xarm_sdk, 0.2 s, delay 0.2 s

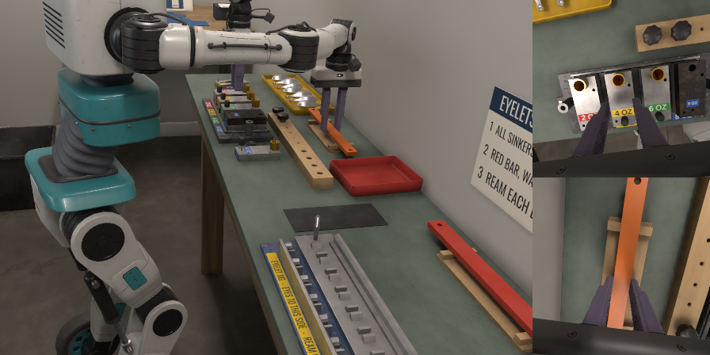R 604 -162 35, 0 0 -100, -95 32 0, 28. L 447 91 101, 0 0 -100, -32 -95 0, 39. Base. Camera -329 -1246 566, 50 74 -44, 84 -53 6
right.set_servo_cartesian([603.8, -162.5, 34.6, -179.9, -0.2, -108.8])
right.set_gripper_position(184)
left.set_servo_cartesian([447.4, 90.9, 100.8, -179.9, 0.1, -18.7])
left.set_gripper_position(260)
base.move(0.0, 0.0, 0.0)

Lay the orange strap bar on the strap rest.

right.set_servo_cartesian([603.5, -162.9, 35.6, -179.9, -0.2, -108.8])
right.set_gripper_position(3)
left.set_servo_cartesian([447.0, 90.9, 101.0, -179.9, 0.1, -18.7])
left.set_gripper_position(380)
